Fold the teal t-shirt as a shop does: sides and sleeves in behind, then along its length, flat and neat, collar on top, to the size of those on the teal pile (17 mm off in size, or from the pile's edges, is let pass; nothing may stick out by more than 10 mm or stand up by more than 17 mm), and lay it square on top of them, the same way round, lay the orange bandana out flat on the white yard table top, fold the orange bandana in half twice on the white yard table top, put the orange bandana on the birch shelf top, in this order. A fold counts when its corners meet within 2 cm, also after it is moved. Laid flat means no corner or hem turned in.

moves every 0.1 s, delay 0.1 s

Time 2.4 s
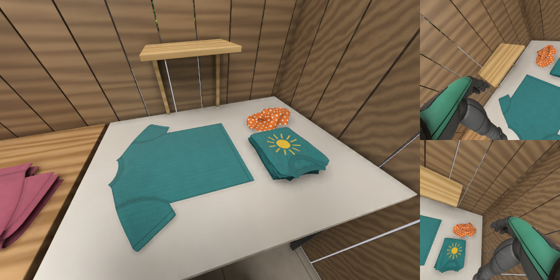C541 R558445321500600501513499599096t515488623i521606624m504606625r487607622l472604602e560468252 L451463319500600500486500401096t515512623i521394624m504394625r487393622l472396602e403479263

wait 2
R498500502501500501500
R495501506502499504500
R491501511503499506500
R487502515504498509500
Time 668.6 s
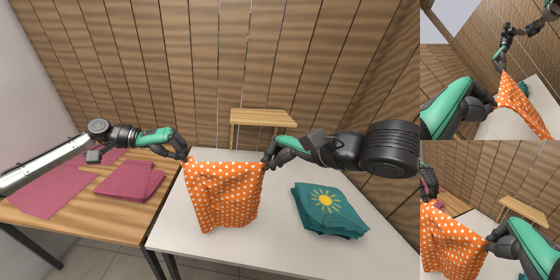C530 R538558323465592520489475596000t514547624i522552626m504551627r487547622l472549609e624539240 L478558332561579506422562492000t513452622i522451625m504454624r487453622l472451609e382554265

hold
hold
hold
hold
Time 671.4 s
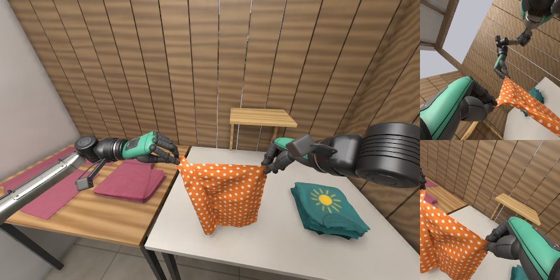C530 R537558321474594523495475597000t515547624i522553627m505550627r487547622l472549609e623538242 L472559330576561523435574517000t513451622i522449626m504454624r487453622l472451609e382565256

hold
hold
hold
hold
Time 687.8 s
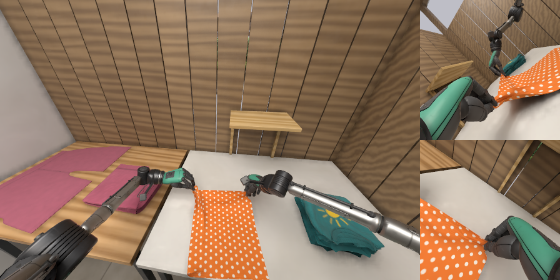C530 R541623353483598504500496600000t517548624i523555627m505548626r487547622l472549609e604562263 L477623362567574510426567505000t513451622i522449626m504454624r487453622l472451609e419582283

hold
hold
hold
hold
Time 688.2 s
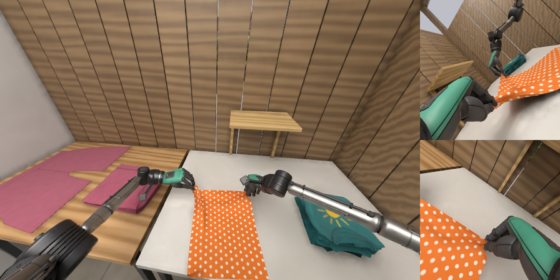C530 R541623353483598504500496600000t517548624i523555627m505548626r487547622l472549609e604562264 L477623362567573511426567505000t513451622i522449626m504454624r487453622l472451609e419582283

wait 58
R501501501 L500500501
R501502502499500500500 L500500503500499501500
R501504504498500499500 L501501506500498502500
R501505505497501499500 L502502508499497502500
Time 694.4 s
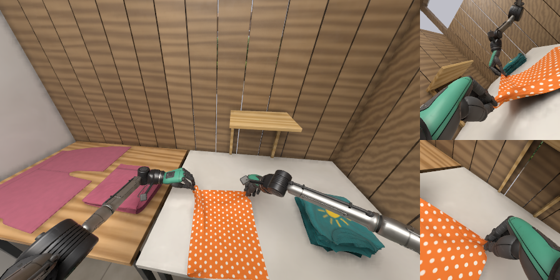C530 R541624354483598503500497600000t517548624i523555627m505548626r487547622l472549609e604562264 L477624363567574511426567504000t513451622i522449626m504454624r487453622l472451609e419582283

R501507506496501499500 L502503510499497502500
R502508507496501498500 L502503511499496502500
R502508507496500498500 L502504512500496503500
R501508507496501498500 L502505511500496503500
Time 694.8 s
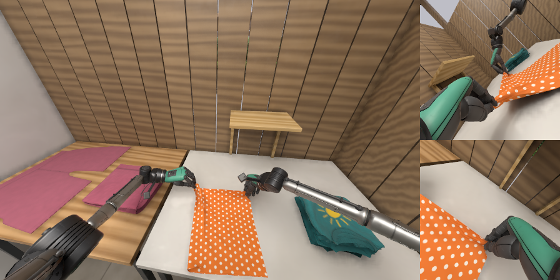C530 R541627356485599498501502600000t517548624i523555627m505548626r487547622l472549609e601563267 L477625367564575514424565500000t513451622i522449626m504454624r487453622l472451609e421581285

R501508507496501499500 L502506510500496502500
R501509507496501498500 L501507510500495502500
R501509506496501498500 L502507510500495502500
R501509506496501498500 L502507509500495503500
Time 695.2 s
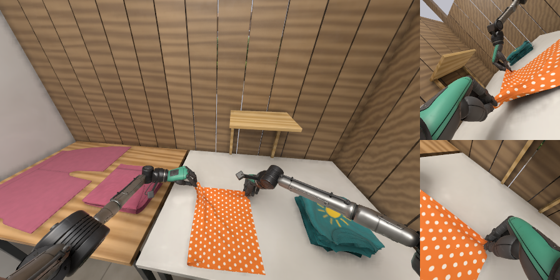C530 R541630359487599492503508600000t517548624i523555627m505548626r487547622l472549609e597563270 L478628371561577517422562495000t513451622i522449626m504454624r487453622l472451609e424580287

R501509506496501499500 L502508508499496503500
R500509505496500499500 L502508508500496502500
R501508504496500498500 L502508507500496502500
R501507504497501498500 L501508506500496502500
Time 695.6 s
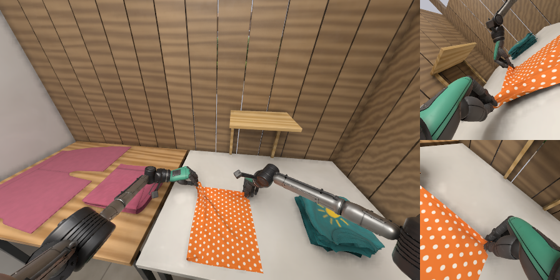C530 R542634361489598486503514599000t517548624i523555627m505548626r487547622l472549609e592564273 L479632375558579520421560490000t513451622i522449626m504454624r487453622l472451609e427579288

R500505503498501499500 L501506504
R500504502498500500500 L500504503500498501500
R501502501499500500500
R501502500
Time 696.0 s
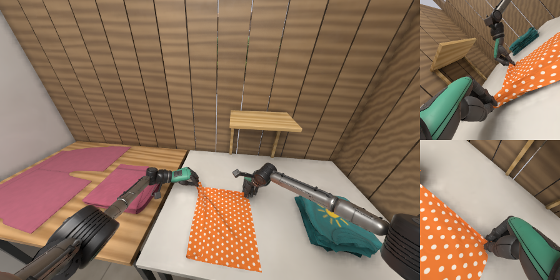C530 R542636362490598483504517598000t517548624i523555627m505548626r487547622l472549609e589564275 L479634376555580522420559487000t513451622i522449626m504454624r487453622l472451609e429579290

L500500500
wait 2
Li496523489
Lt505480488i497516492m501503497r500495500l499495501
Lt503503498i499499498m500488501r500489500l498487501
Lt502523502i499483499m499482502r499481501l499481501
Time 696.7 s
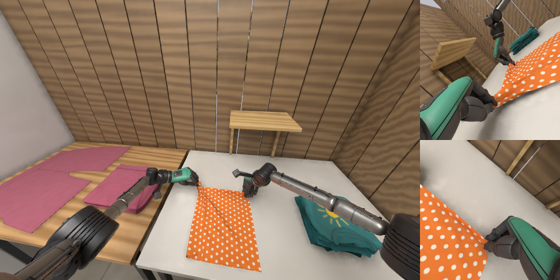C530 R542636362490598483504517598000t517548624i523555627m505547626r487547622l472549609e589564275 L479634376555581522420558487000t513451622i523449626m504453624r487452622l472450609e429579289

Lt502528503i499480501m499482502r500481500l501484500
Lt502530504i498482499m501486501
Lt500511501i499493500m501492500l501494499
Lt499501500i500499499
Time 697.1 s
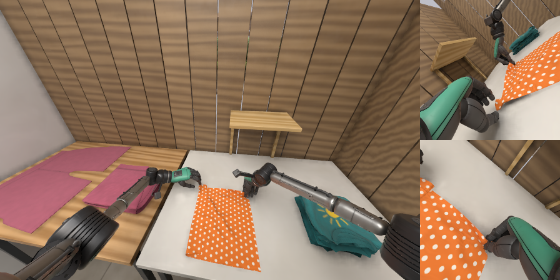C530 R542636362490598483505517598000t517548624i523555627m505547626r487547622l472549609e589564275 L479634376555581522420558487029t516476624i521430626m503434625r487431622l472431610e429579289

Li500502500
hold
hold
L499500501
L499499501
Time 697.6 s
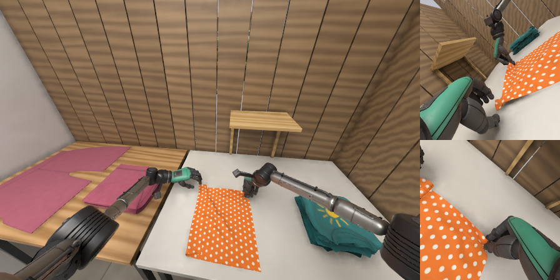C530 R542636362490598483505517598000t518548624i523555627m505546625r487547622l472549609e589564275 L479634376555581522420558487032t515477624i521430625m504430625r487429622l472428609e429579289

L498499501
L497499500
L494499500
L492498500
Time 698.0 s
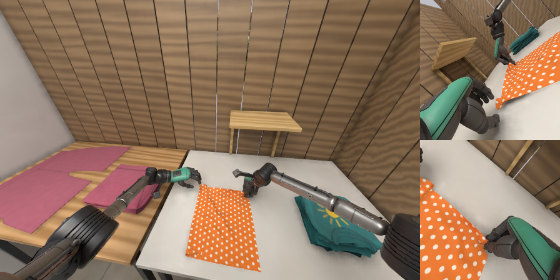C530 R542636362490598483505517598000t518548624i523555627m505545625r487547622l472549609e589564275 L478634377555581522420558487032t515477624i521430625m504430625r487429622l472428609e429579290

L489497500
L487496499
L485494498499499502500
L486492498499499504500
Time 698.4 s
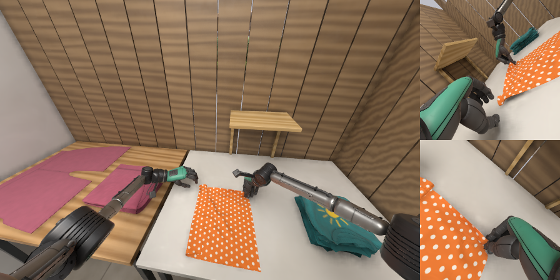C530 R542636362490598483504517598000t517548624i523555627m505542623r487547622l472549609e589564275 L474632376555581522420558487032t515477624i521430625m504430625r487429622l472428609e426579289

L485489498499498505500
L485488497499498504500
L485487497499498504500
L486488497499499503500e481495493
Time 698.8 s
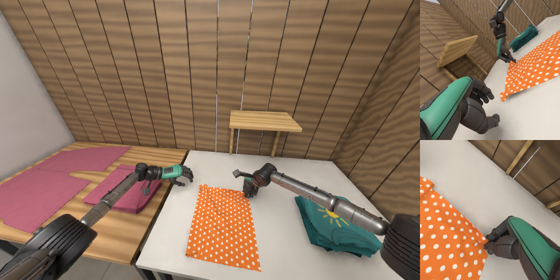C530 R542636362490598483504517598000t517549624i523555627m505542623r487547622l472549609e589564275 L467628375549584522417553484032t515477624i521430625m504430625r487429622l472428609e418580284

L489490498499499502500
L492493498499499502500
L496496499
hold
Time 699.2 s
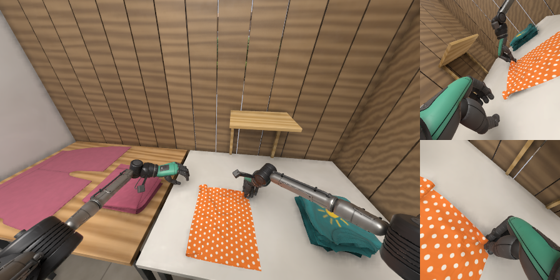C530 R542637362490598483504517598000t517549624i523555627m505542623r487547622l472549609e589564275 L463625374546586522415549482032t515477624i521430625m504430625r487429622l472428609e412579282

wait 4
R500499500 L500499500
hold
Re503502502 L500498500e495506499
R500499500e506505503 Le492511498
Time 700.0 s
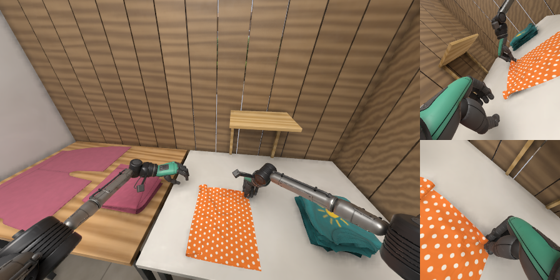C530 R542636362490598483504517598000t517549624i523556627m505542622r487547622l472549609e589564275 L463624374546586522415549482032t515477624i521430625m504430625r487429622l472428609e412578282

Re508509503 Le490514498
Re508510502 Le490514499
Re508512502 Le490515499
R500498500e509514503 Le489517499
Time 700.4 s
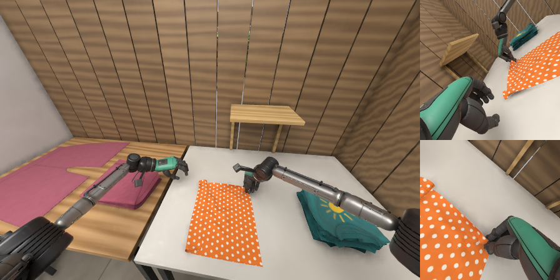C531 R542630360490598483505517598000t517549624i523555627m505542622r487547622l472549609e591560274 L463618372545586522415549482032t515477624i521430625m504430625r487429622l472428609e408576279

Re510515504 L501498500e488517500
Re510516504 Le488518500
Re509516505 Le489518501
R501499500e509516505 Le489518501
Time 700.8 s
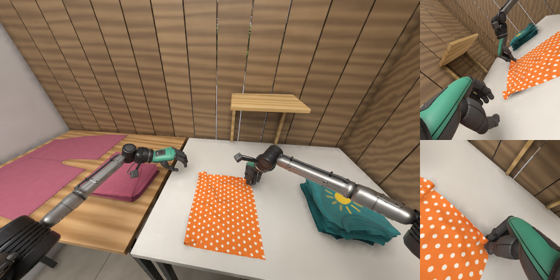C533 R541619356490598483504517598000t517549624i523556627m505542622r487547622l472549609e595556271 L462607368545586522415549481032t515477624i521430625m504430625r487429622l472428609e403573275

Re508516505 Le489518502
Re508516505 L500499500e490517502
R500500500e506515505 Le492515502
Re505513505 L500500500e493513502
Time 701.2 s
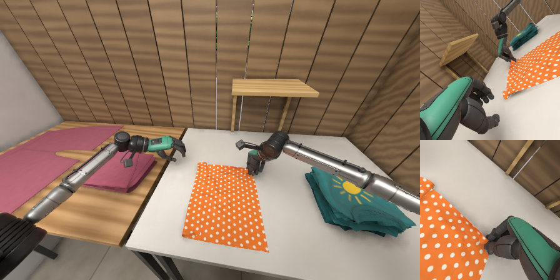C535 R540608352490598484504517598000t517549624i523556627m505542622r487547622l472549609e598552269 L461597364545586522415549481032t515477624i521430625m504430625r487429622l472428609e398569272

Re504511505 Le494511502
R500501500e503510504 Le496510502
Re501507503 L500500500
hold
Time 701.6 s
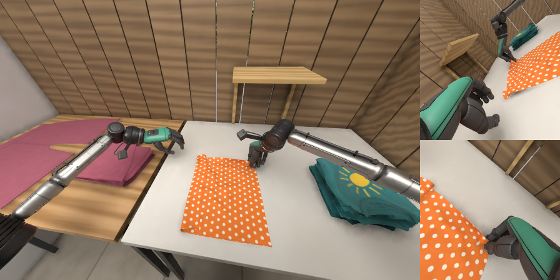C537 R540602349490598483504517598000t517549624i523555627m505542622r487547622l472549609e599550268 L461589361545586522415549481032t515477624i521430625m504430625r487429622l472428609e395567269

hold
hold
hold
hold
